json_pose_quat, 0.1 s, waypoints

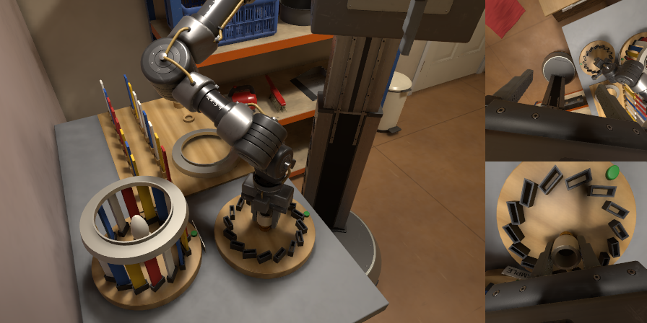R 413 -241 64, 0 0 -100, 29 96 0, 40. L 457 -1 546, 0 0 -100, 0 -100 0, 110. Base. Camera 954 -221 759, -72 -10 -68, -14 99 0
{"right": {"position": [0.413, -0.241, 0.064], "rotation": [0.000, 0.149, 0.989, -0.002], "gripper": 0.040}, "left": {"position": [0.457, -0.001, 0.546], "rotation": [0.001, -1.000, -0.001, 0.000], "gripper": 0.110}, "base": [0.000, 0.000, 0.000]}

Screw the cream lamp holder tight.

{"right": {"position": [0.415, -0.240, 0.065], "rotation": [0.000, 0.143, 0.990, -0.002], "gripper": 0.050}, "left": {"position": [0.457, -0.001, 0.545]}}
